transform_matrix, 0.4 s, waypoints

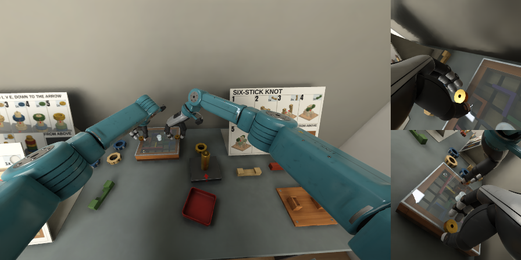R 647 -46 60, 0 0 -100, 27 96 0, 33, tips 15 23 124, 24 71 126, 7 71 125. L 681 120 62, 0 0 -100, -58 -81 0, 32, tips 15 -23 124, 24 -71 125, 6 -70 125. Base. Head -14 41. Camera 179 -21 501, 73 -18 -66, -24 -97 0
right matrix: -0.962 0.272 -0.001 0.647 0.272 0.962 0.005 -0.046 0.002 0.004 -1.000 0.060; gripper: 0.033; thumb: 0.015 0.023 0.124; index: 0.024 0.071 0.126; middle: 0.007 0.071 0.125
left matrix: 0.813 -0.582 0.003 0.681 -0.582 -0.813 -0.004 0.120 0.005 0.002 -1.000 0.062; gripper: 0.032; thumb: 0.015 -0.023 0.124; index: 0.024 -0.071 0.125; middle: 0.006 -0.070 0.125
base: 0.000 0.000 0.000
head: -0.246 0.717

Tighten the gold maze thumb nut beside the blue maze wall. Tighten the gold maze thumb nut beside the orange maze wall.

right matrix: -0.966 0.257 0.003 0.647 0.257 0.966 0.001 -0.046 -0.003 0.002 -1.000 0.061; middle: 0.006 0.072 0.125
left matrix: 0.828 -0.560 -0.003 0.679 -0.560 -0.828 0.000 0.122 -0.003 0.002 -1.000 0.061; middle: 0.006 -0.071 0.125
